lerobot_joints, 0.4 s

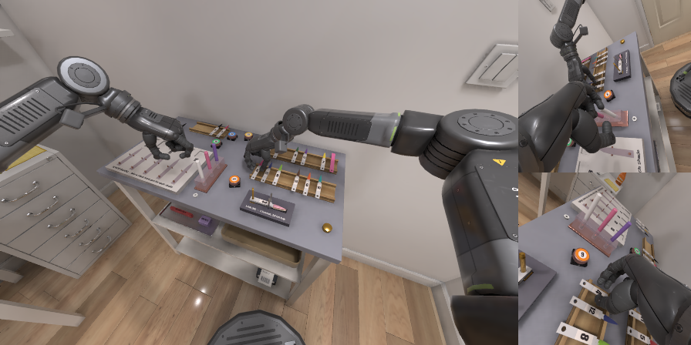R joints 108 34 -107 86 111 -43 -18, 574 -72 39, 1 3 -100, 48 88 3, 17, tips 15 30 125, 24 62 126, 6 63 126, -10 41 66, -22 39 59. L joints 99 42 -75 80 121 -82 -54, 523 155 140, 0 -6 -100, 6 100 -6, 13, tips 17 -27 106, 18 -67 107, 7 -43 74, -9 -40 66, -21 -39 59. Torso joints 211. Base. Head -8 38. Camera 142 -12 448, 70 -11 -71, -14 -99 2
{"right_j1.pos": 107.7, "right_j2.pos": 34.1, "right_j3.pos": -106.7, "right_j4.pos": 85.6, "right_j5.pos": 111.2, "right_j6.pos": -42.6, "right_j7.pos": -17.9, "right_grip.pos": 18, "right_thumb_x.pos": 14.7, "right_thumb_y.pos": 30.1, "right_thumb_z.pos": 124.9, "right_index_x.pos": 23.7, "right_index_y.pos": 62.4, "right_index_z.pos": 125.9, "right_middle_x.pos": 6.0, "right_middle_y.pos": 62.6, "right_middle_z.pos": 125.7, "right_ring_x.pos": -10.1, "right_ring_y.pos": 40.6, "right_ring_z.pos": 65.6, "right_little_x.pos": -21.7, "right_little_y.pos": 38.9, "right_little_z.pos": 59.2, "left_j1.pos": 98.7, "left_j2.pos": 42.4, "left_j3.pos": -75.0, "left_j4.pos": 80.1, "left_j5.pos": 121.0, "left_j6.pos": -82.2, "left_j7.pos": -53.6, "left_grip.pos": 13, "left_thumb_x.pos": 17.3, "left_thumb_y.pos": -27.4, "left_thumb_z.pos": 106.2, "left_index_x.pos": 17.5, "left_index_y.pos": -66.8, "left_index_z.pos": 107.5, "left_middle_x.pos": 6.6, "left_middle_y.pos": -43.3, "left_middle_z.pos": 74.0, "left_ring_x.pos": -9.5, "left_ring_y.pos": -39.9, "left_ring_z.pos": 66.1, "left_little_x.pos": -21.5, "left_little_y.pos": -39.5, "left_little_z.pos": 59.1, "t1.pos": 210.7, "forward.pos": 0.0, "left.pos": 0.0, "turn_left.pos": 0.0, "pan.pos": -8.0, "tilt.pos": 37.9}

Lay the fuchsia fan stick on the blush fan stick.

{"right_j1.pos": 106.1, "right_j2.pos": 34.0, "right_j3.pos": -107.0, "right_j4.pos": 85.5, "right_j5.pos": 110.0, "right_j6.pos": -41.3, "right_j7.pos": -18.1, "right_grip.pos": 13, "right_thumb_x.pos": 14.7, "right_thumb_y.pos": 34.1, "right_thumb_z.pos": 124.9, "right_index_x.pos": 23.7, "right_index_y.pos": 58.4, "right_index_z.pos": 125.9, "right_middle_x.pos": 6.0, "right_middle_y.pos": 59.6, "right_middle_z.pos": 125.7, "right_ring_x.pos": -10.1, "right_ring_y.pos": 40.7, "right_ring_z.pos": 65.8, "right_little_x.pos": -21.4, "right_little_y.pos": 38.9, "right_little_z.pos": 59.2, "left_j1.pos": 98.7, "left_j2.pos": 42.5, "left_j3.pos": -75.0, "left_j4.pos": 80.1, "left_j5.pos": 121.0, "left_j6.pos": -82.2, "left_j7.pos": -53.6, "left_grip.pos": 13, "left_thumb_x.pos": 17.2, "left_thumb_y.pos": -27.6, "left_thumb_z.pos": 106.3, "left_index_x.pos": 16.8, "left_index_y.pos": -66.3, "left_index_z.pos": 107.4, "left_middle_x.pos": 6.6, "left_middle_y.pos": -43.3, "left_middle_z.pos": 74.1, "left_ring_x.pos": -9.5, "left_ring_y.pos": -39.8, "left_ring_z.pos": 66.1, "left_little_x.pos": -21.3, "left_little_y.pos": -39.5, "left_little_z.pos": 59.2, "t1.pos": 210.6, "forward.pos": 0.0, "left.pos": 0.0, "turn_left.pos": 0.0, "pan.pos": -8.0, "tilt.pos": 37.9}
